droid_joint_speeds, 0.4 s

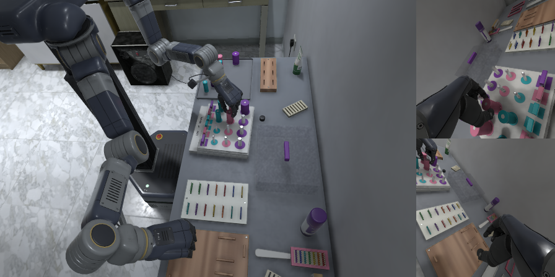R joints 61 60 15 54 26 -112 -83, 372 -632 247, 0 0 -100, 92 40 0, 17, tips 15 24 124, 15 69 126, 6 44 74, -10 40 66, -21 39 60. L joints -42 22 5 84 0 -69 -3, 457 -111 102, 0 0 -100, -77 64 0, 13, tips 16 -27 124, 16 -65 125, 7 -45 63, -10 -43 56, -22 -42 51. Torso joints 635. Base. Camera 529 -756 881, -15 55 -82, 99 9 -12

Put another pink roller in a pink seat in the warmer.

[0.00, 0.00, 0.00, 0.00, 0.00, 0.00, 0.00, 0.82, 0.000, 0.000, 0.000, 0.000, 0.000, 0.000, 0.000, 0.000, 0.000, 0.000, 0.000, 0.000, 0.000, 0.000, 0.000, 0.00, 0.00, 0.00, 0.00, 0.00, 0.00, 0.00, 0.82, -0.003, 0.042, 0.008, -0.001, -0.041, 0.008, 0.000, 0.000, 0.000, 0.000, 0.000, 0.000, 0.000, 0.000, 0.000, 0.000, 0.000, 0.000, 0.000]
